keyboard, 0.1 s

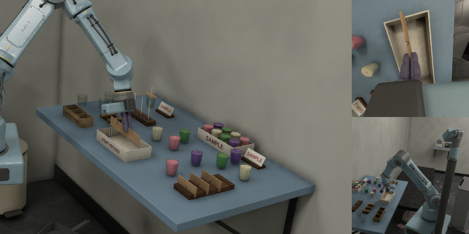R -80 725 1787, 22 92 -32, -82 0 -57, 2. Base. Camera 806, 4 35 94, 99 -11 0

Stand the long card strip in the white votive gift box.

> f1 x2
